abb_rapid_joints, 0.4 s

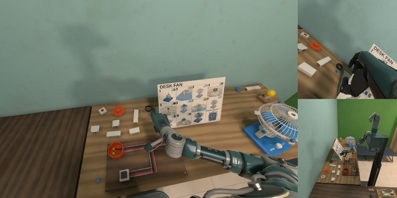R joints 11 51 -55 127 -23 -56 75, 457 -108 133, 46 7 -89, 88 12 46, 17, tips 17 24 107, 17 69 108, 7 44 74, -10 41 66, -22 40 59. Torso joints 804. Base. Camera 129 -18 723, 65 -12 -75, -19 -98 0
MoveAbsJ [11.1,51.5,-54.6,127.3,-23.5,-56.4,74.6], vmax, fine, tool0;
g_MoveTo 17.5;
Set_thumb [17.4,24.2,106.6];
Set_index [17.2,69.4,107.9];
Set_middle [6.7,43.9,74.1];
Set_ring [-9.7,40.6,66.4];
Set_little [-21.8,39.6,59.0];
Set_torso [804.0];
Set_base [0.0,0.0,0.0];

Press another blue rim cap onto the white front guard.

MoveAbsJ [15.6,46.2,-54.9,122.4,-20.5,-56.2,71.3], vmax, fine, tool0;
g_MoveTo 17.6;
Set_thumb [17.2,24.2,106.8];
Set_middle [6.7,43.9,73.7];
Set_ring [-9.7,40.7,66.0];
Set_little [-21.3,39.7,58.3];
Set_base [-0.1,0.3,0.0];
